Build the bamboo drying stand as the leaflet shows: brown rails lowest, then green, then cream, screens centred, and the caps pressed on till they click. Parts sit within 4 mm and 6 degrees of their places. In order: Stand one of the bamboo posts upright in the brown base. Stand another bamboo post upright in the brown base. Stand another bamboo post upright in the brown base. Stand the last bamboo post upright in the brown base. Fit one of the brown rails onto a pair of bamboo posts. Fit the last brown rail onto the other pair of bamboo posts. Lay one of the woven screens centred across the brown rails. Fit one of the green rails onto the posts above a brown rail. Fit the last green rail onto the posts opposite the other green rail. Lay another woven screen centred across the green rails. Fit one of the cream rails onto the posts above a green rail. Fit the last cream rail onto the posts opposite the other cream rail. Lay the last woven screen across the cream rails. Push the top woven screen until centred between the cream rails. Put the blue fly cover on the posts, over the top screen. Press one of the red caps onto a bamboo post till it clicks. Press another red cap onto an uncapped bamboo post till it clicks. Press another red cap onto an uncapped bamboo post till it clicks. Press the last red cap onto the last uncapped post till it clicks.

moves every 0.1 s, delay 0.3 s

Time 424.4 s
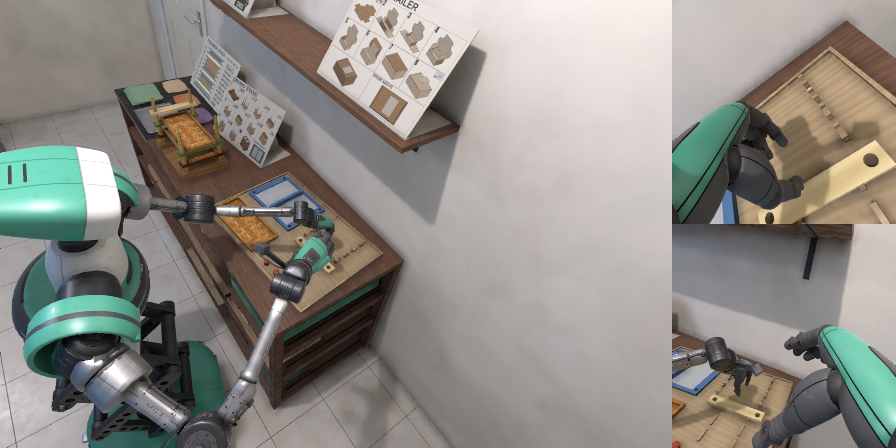C547 R507702412488577563566459563096t515488623i521606624m504606625r487607622l472604602e465710295 L525774485501600501423501436024t515480624i515426625m506457575r490460566l479461560e419727466

L484520495499497501500
L481527494499496501500
L486530495
L494529498
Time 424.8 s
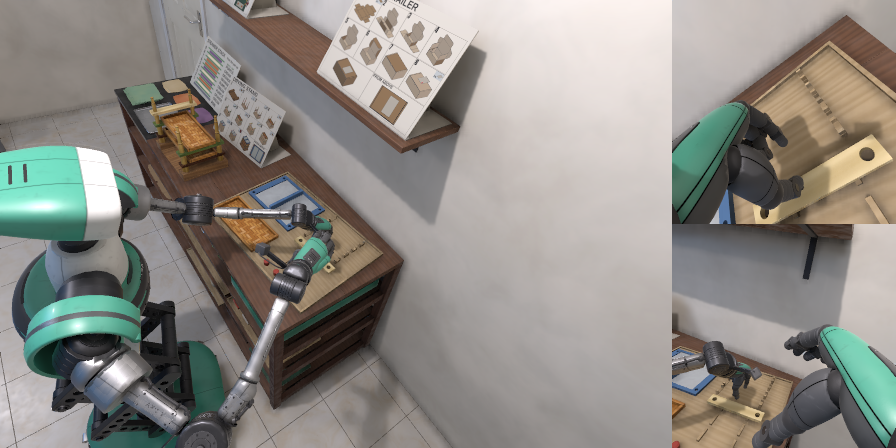C547 R507702412488577563566459563096t515488623i521606624m504606625r487607622l472604602e465710295 L522777484501600500425501434024t515480624i515426625m506457575r490460566l479461560e418729466

L499523500
L500516499
L500507500
L500502500
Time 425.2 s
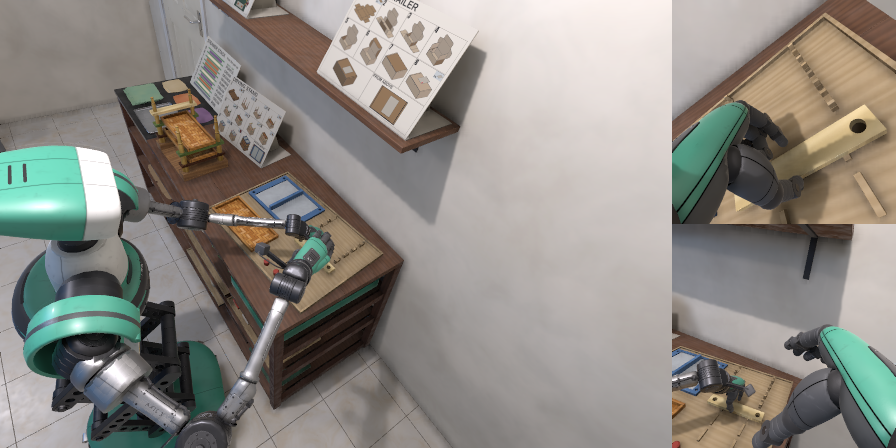C547 R507702412488577563566459563096t515488623i521606624m504606625r487607622l472604602e465710295 L518789482500600499427499432024t515480624i515426625m506457575r490460566l479461560e413735465

hold
Lt500498500i500501500
Lt500496500i500504500
Lt500496500
Lt500496500i500504500
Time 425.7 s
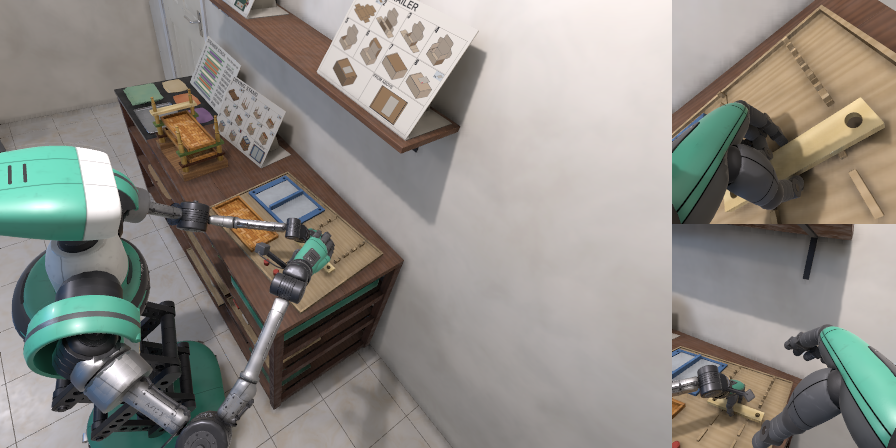C547 R507702412488577563566459563096t515488623i521606624m504606625r487607622l472604602e465710295 L518792482500600499427500432024t515480624i515426625m506457575r490460566l479461560e414735464

Lt500499500i500501500
Lt500494499i500505499m500500498r500500499l500500499
Lt501489498i501510498m500500497r500500497l500500497
Lt501488497i501512497m500500497l501500497
Lt501487497i502513497m500500497r500500497
Lm500500497r500500497l501499497
Li501512498m500500497
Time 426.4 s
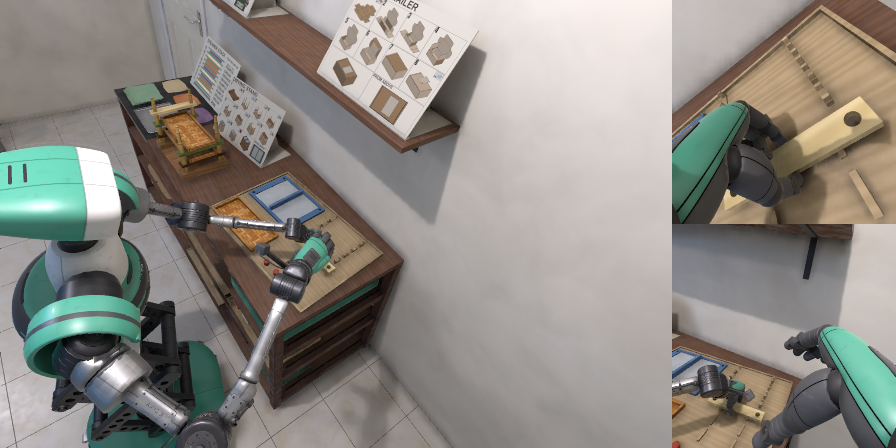C547 R507702412488577563566459563096t515488623i521606624m504606625r487607622l472604602e465710295 L518792482500600499427500432019t515476624i515429625m506457573r490460565l479461559e414735464

Lm500500497r500500497
Lm500500497r500500497l500500498
hold
Lm500500497r500499497l500500498
